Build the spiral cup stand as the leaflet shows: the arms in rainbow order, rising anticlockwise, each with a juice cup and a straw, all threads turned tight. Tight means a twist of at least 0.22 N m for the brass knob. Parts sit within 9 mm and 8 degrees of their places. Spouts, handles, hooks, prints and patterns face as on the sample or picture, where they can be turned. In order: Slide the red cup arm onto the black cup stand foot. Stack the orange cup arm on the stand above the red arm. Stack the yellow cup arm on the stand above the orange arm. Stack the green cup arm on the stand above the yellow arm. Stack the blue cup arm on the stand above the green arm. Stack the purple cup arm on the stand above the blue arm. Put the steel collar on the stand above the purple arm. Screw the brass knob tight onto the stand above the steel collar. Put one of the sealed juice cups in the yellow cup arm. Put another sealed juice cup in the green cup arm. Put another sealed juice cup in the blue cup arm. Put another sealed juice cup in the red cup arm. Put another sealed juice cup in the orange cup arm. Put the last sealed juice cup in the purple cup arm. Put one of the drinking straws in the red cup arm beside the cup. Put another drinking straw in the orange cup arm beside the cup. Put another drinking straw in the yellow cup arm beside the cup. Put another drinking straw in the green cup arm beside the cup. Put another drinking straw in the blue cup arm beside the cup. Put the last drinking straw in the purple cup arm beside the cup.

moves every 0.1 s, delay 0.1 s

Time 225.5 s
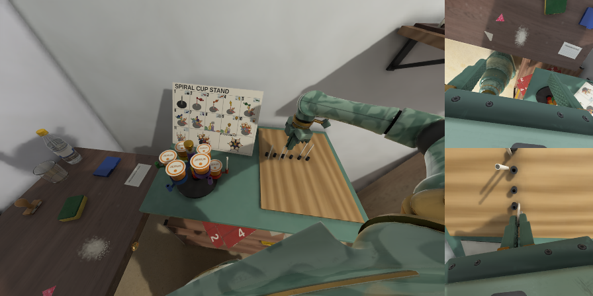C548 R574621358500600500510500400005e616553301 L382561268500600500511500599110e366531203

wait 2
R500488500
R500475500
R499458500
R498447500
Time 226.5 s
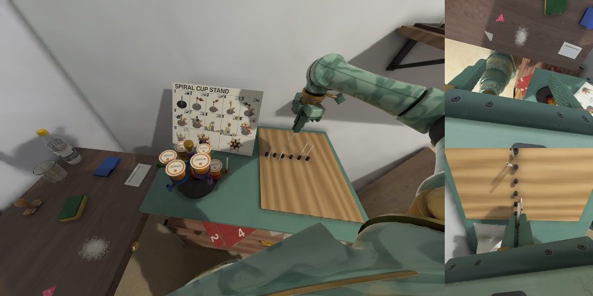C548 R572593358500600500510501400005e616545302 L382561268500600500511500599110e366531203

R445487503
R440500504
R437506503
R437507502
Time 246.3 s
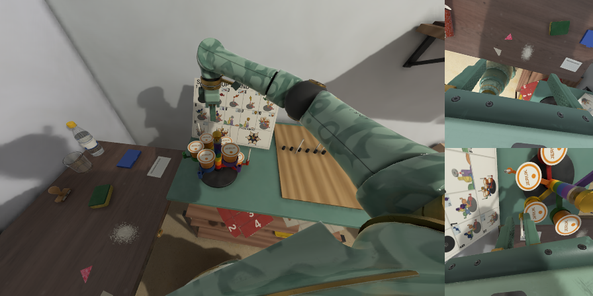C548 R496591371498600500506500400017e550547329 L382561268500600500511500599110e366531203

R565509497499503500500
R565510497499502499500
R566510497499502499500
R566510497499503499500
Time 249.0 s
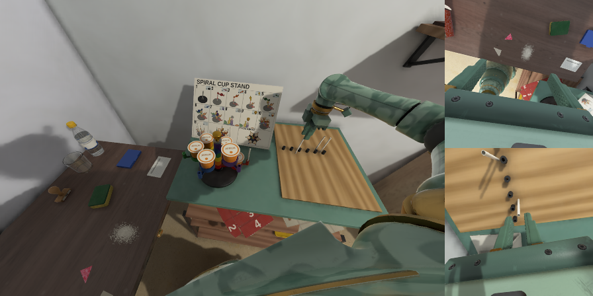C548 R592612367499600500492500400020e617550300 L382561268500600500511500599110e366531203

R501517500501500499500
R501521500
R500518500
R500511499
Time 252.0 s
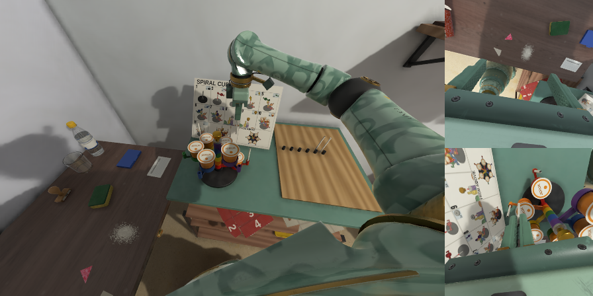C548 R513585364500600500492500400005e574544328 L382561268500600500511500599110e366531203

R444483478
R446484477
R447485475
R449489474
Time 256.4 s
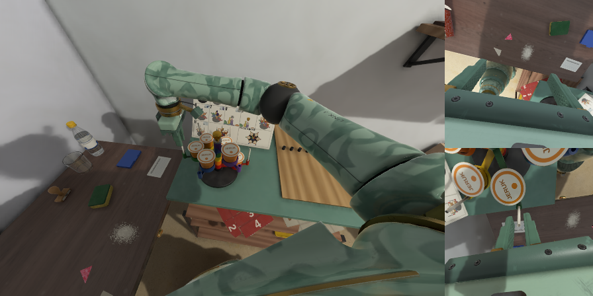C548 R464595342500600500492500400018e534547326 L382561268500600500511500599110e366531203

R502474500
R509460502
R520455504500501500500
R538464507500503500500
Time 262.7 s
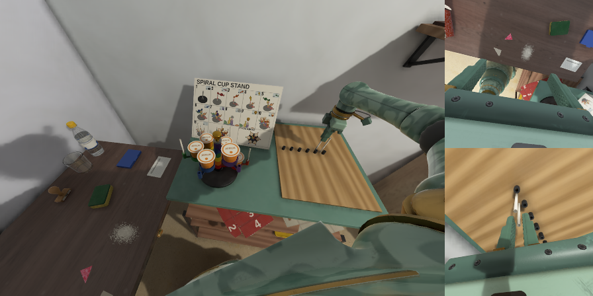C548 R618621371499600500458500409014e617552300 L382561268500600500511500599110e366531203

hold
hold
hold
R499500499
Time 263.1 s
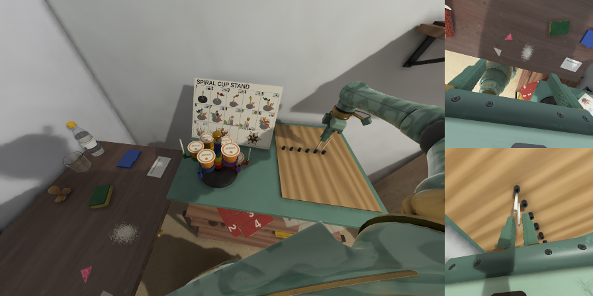C548 R618621371499600500458500409014e616552300 L382561268500600500511500599110e366531203

hold
hold
hold
R501500500500500500496
hold
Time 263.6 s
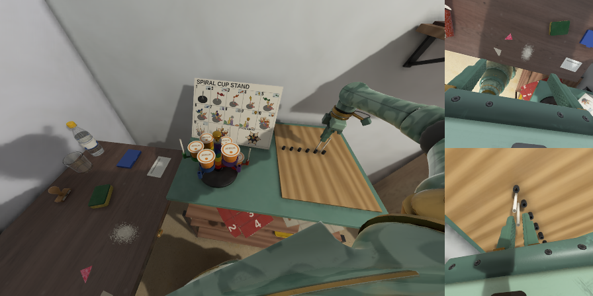C548 R617621371499600500458500409014e617552300 L382561268500600500511500599110e366531203

hold
hold
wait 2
R500499500500500500503
hold
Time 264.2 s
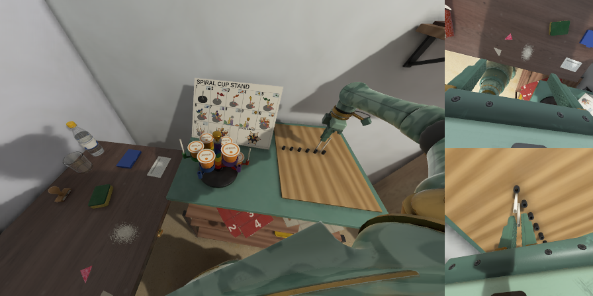C548 R618621371499600500458500409011e617552300 L382561268500600500511500599110e366531203

R500499500500500500495
R500500499
hold
hold
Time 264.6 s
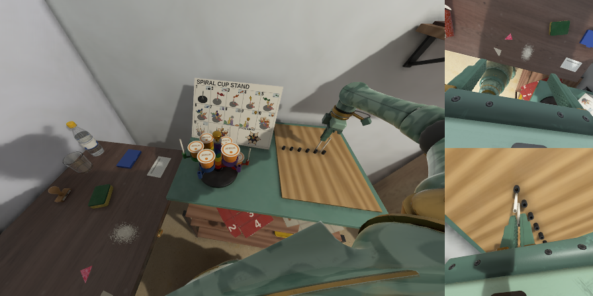C548 R618621371499600500458500409006e616552300 L382561268500600500511500599110e366531203

hold
hold
R500499500500500500508
hold
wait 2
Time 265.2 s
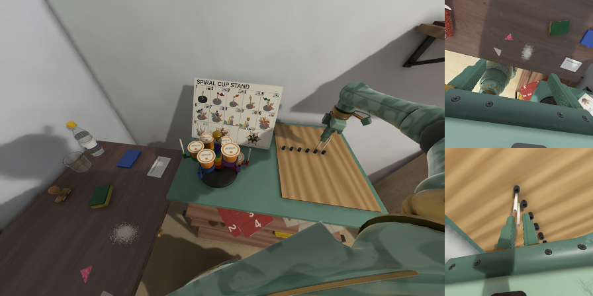C548 R618621371499600500458500409014e617552300 L382561268500600500511500599110e366531203

hold
hold
R500500500501500500493
hold
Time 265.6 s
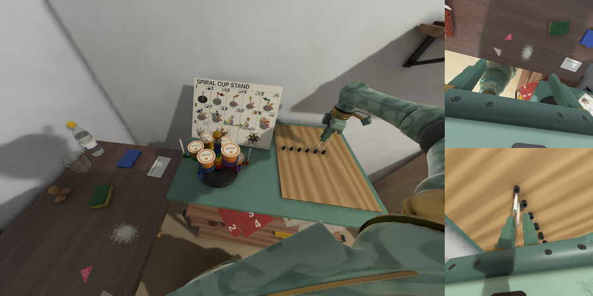C548 R618621371499600500458500409014e616552300 L382561268500600500511500599110e366531203

R500500499500500500500
hold
hold
hold
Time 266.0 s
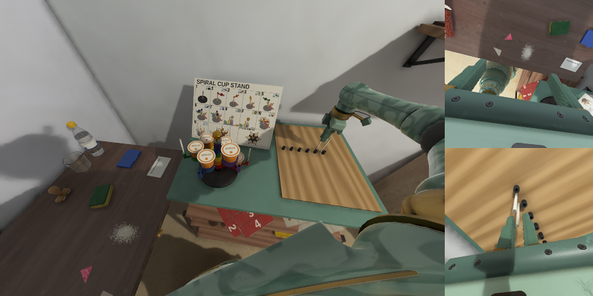C548 R618621371499600500458500409014e617552300 L382561268500600500511500599110e366531203

hold
hold
R500487500
R498474499
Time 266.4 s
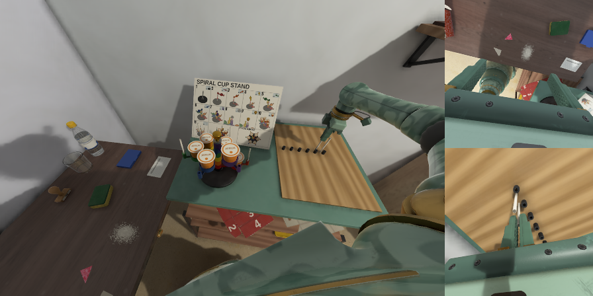C548 R618621371499600500458500409005e617552300 L382561268500600500511500599110e366531203

R486462494
R471458488
R458460482
R450466479
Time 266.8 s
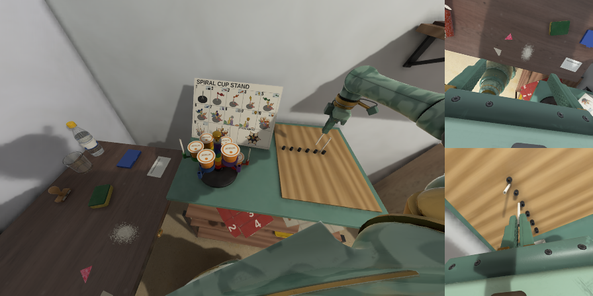C548 R610605368500600501458501409005e620546297 L382561268500600500511500599110e366531203

R445472477
R444474476
R443475476
R443475476e492496512
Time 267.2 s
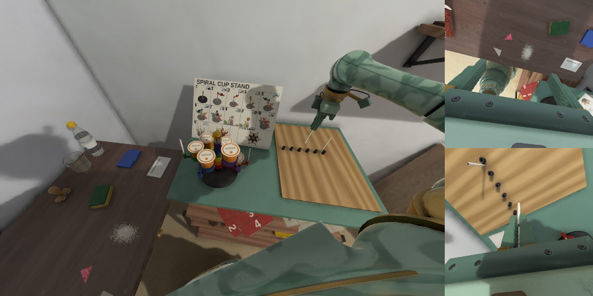C548 R590594360500600501458501409005e622543295 L382561268500600500511500599110e366531203

R442475476
R442475476
R442476475
R442475475
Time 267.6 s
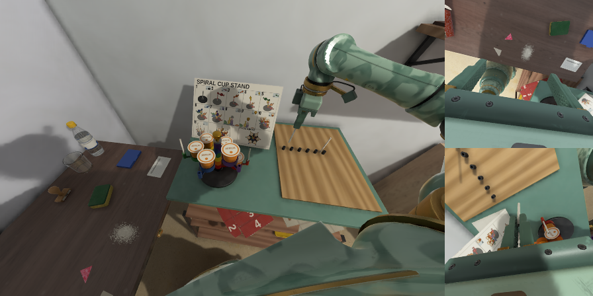C548 R564583349500600501458501409005e618542301 L382561268500600500511500599110e366531203

R443475475
R443475476
R443475476
R443475476
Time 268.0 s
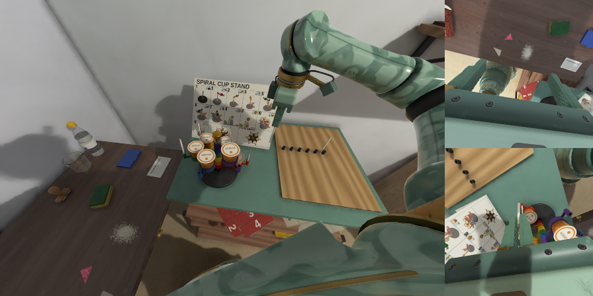C548 R540573339500600501458501409005e606538312 L382561268500600500511500599110e366531203

R443475475
R444475475
R444475475
R443476475e448475513
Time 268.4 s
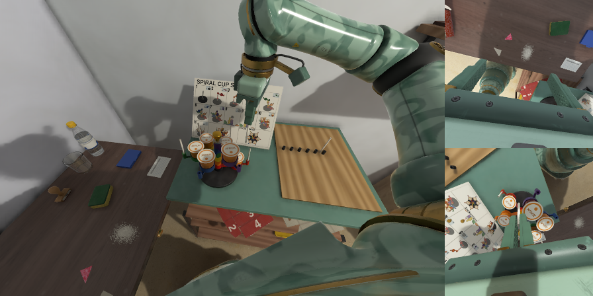C548 R517562329501600501458501409005e588528322 L382561268500600500511500599110e366531203

R444480476e445481510
R445487477
R452503479
R460520482
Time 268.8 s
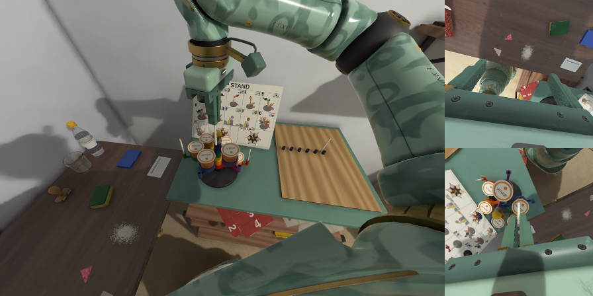C548 R497556321501600500458501409005e566519327 L382561268500600500511500599110e366531203

R472532488
R483537493
R491539496e492534505
R495537497
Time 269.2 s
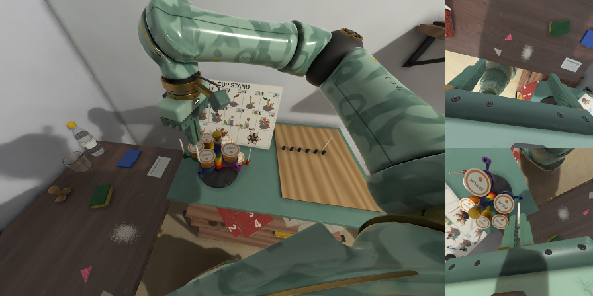C548 R483569316501600500458500409005e553525328 L382561268500600500511500599110e366531203

R498531499
R499524499
R500514500
hold
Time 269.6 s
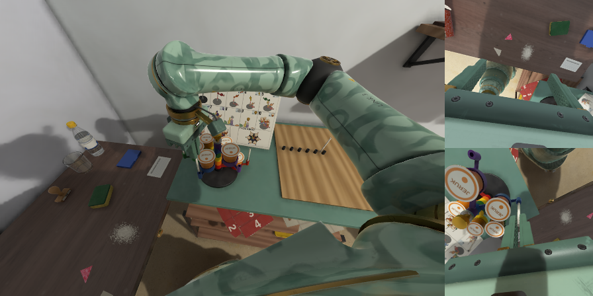C548 R482581315500600500458500409005e552536330 L382561268500600500511500599110e366531203

hold
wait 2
R501500499
R501502499
R501504499
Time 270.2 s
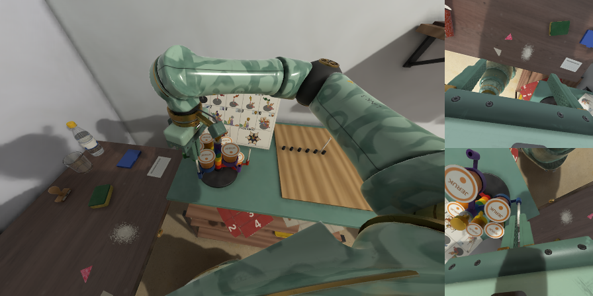C548 R482582315500600500458500409005e552537330 L382561268500600500511500599110e366531203

R500505500
R500505500
R500505500
R500505500
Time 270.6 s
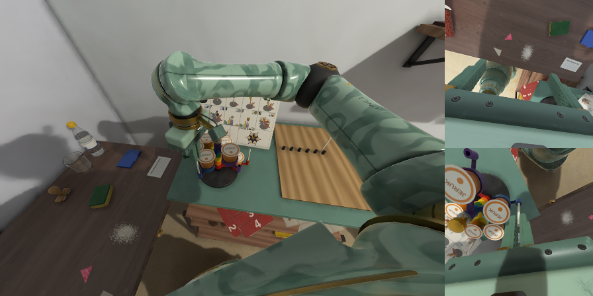C548 R482584315500600500458500409005e552538330 L382561268500600500511500599110e366531203

R501505500
R501505499
R500505499
R500506499
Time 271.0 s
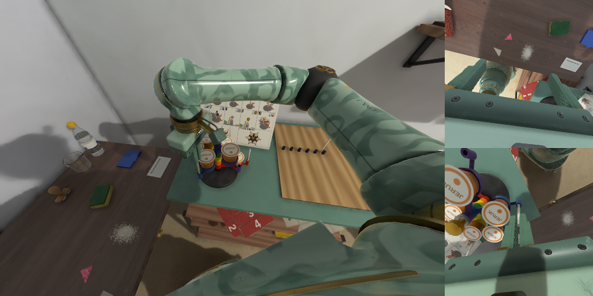C548 R482586315500600500458500409005e552540330 L382561268500600500511500599110e366531203

R500506500
R501505500
hold
hold
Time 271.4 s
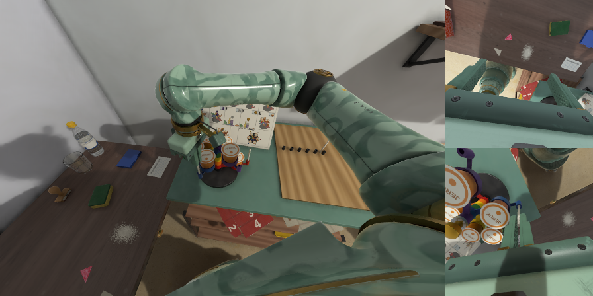C548 R482589315500600500458500409005e552542330 L382561268500600500511500599110e366531203

hold
R500500500500500500513
hold
hold
R500499499
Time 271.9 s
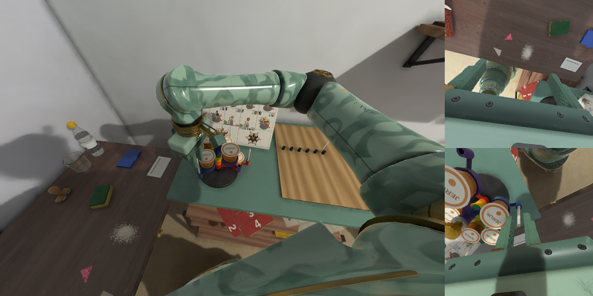C548 R482589315500600500458500409018e552542330 L382561268500600500511500599110e366531203

hold
hold
hold
R500488500e499495500
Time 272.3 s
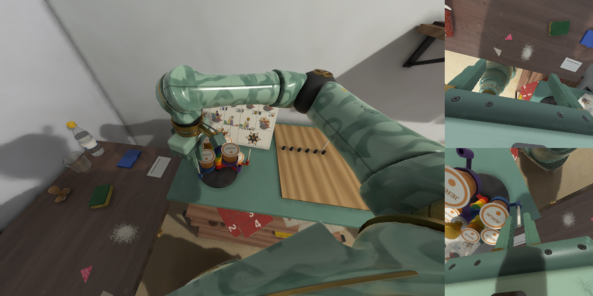C548 R482589315500600500458500409018e552542330 L382561268500600500511500599110e366531203

R503476501
R516468506
R531470512
R546483517
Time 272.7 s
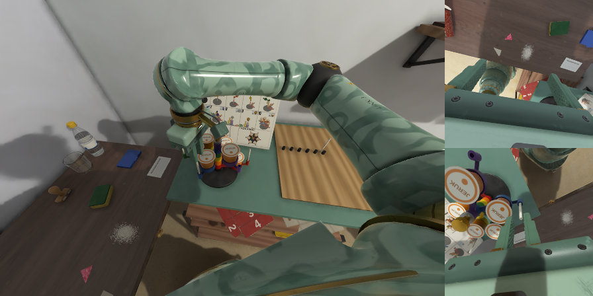C548 R485581316500600500458500409018e555537330 L382561268500600500511500599110e366531203

R556499521e557506494
R561509523e562516489
R561513523e561518484
R561514523
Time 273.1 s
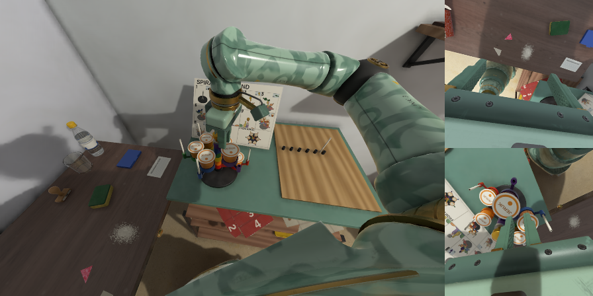C548 R506578324499600500458500409018e577537327 L382561268500600500511500599110e366531203

R560514523
R561514523
R561514522
R561514523
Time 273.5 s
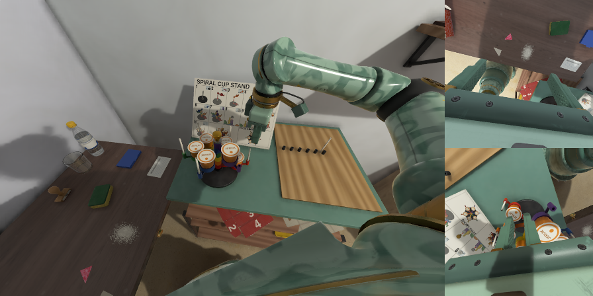C548 R528582333499600500458500409018e600542317 L382561268500600500511500599110e366531203

R560514523
R560514523
R560514523
R560514522
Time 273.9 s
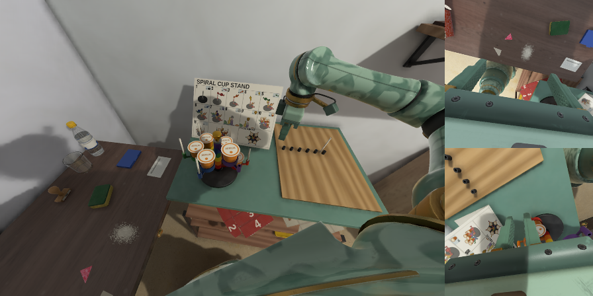C548 R556589343499600500458499409018e615544303 L382561268500600500511500599110e366531203

R561513522
R560513523
R560513523
R559514523
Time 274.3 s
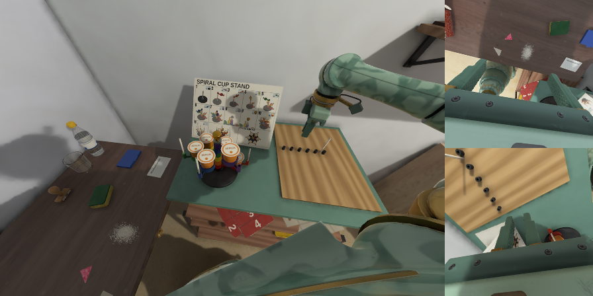C548 R581595352499600500458499409018e623542294 L382561268500600500511500599110e366531203

R559514522
R556515521
R553516520501500500503
R547518519
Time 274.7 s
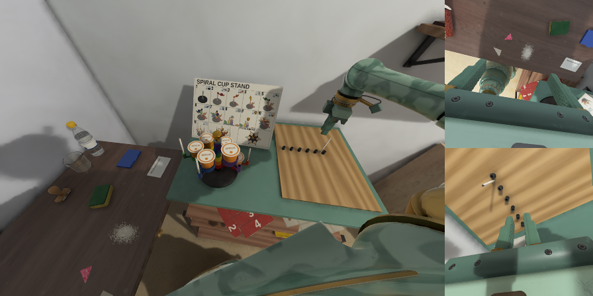C548 R606601361499600500458499409018e624542292 L382561268500600500511500599110e366531203

R539520516
R525522510500500499500
R513521505
R504513502
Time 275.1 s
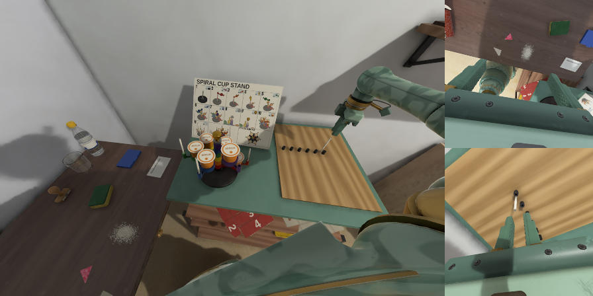C548 R622609367499600500458499409020e621546296 L382561268500600500511500599110e366531203

hold
hold
hold
hold
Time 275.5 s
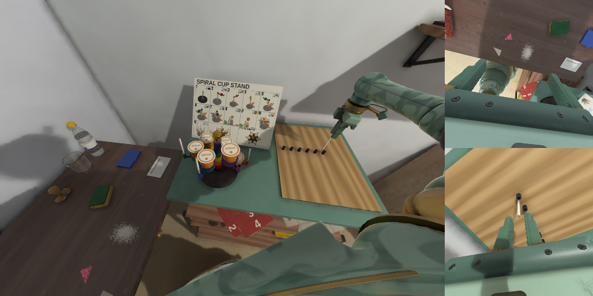C548 R624612368499600500458500409021e620547297 L382561268500600500511500599110e366531203

hold
R500508500
R500517501
R499521501
R499518500501500500500
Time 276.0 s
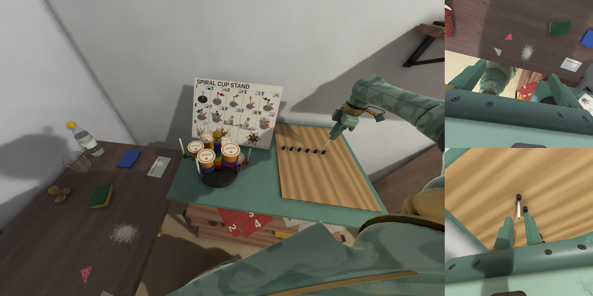C548 R624616368499600500458500409021e619549298 L382561268500600500511500599110e366531203

R500511499
hold
hold
R500499500500500500489
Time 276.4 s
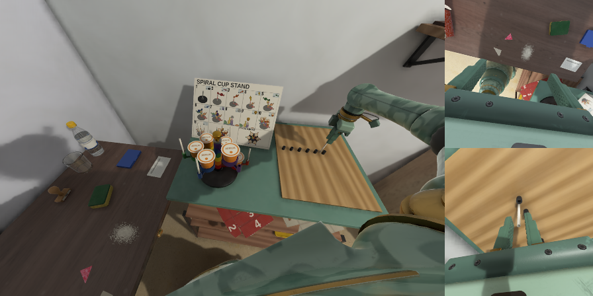C548 R623621368499600501458500409021e619550298 L382561268500600500511500599110e366531203

hold
hold
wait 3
R500499500500500500503
hold
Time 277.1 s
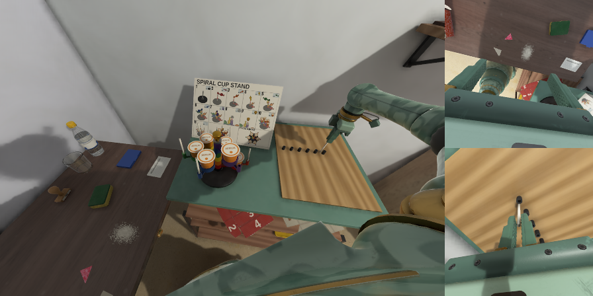C548 R623621368499600501458500409010e619550298 L382561268500600500511500599110e366531203

R500500500500500500495
hold
hold
hold
